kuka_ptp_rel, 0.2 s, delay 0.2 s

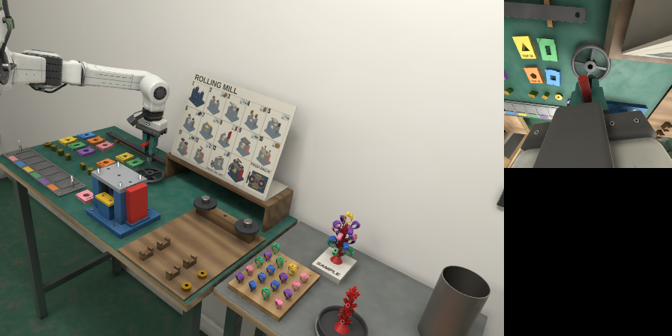R joints -59 75 95 62 -74 -82 -28, 857 251 122, -4 9 -100, 38 -92 -10, 17. Torso joints 569. Base. Camera 179 -851 741, 66 59 -46, 71 -70 12

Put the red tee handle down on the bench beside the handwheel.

PTP_REL {A1 0.18, A2 0.12, A3 0.48, A4 -0.29, A5 -0.41, A6 0.40, A7 0.02}
GRIP(0.0)
SET_torso({t1 -0.8})
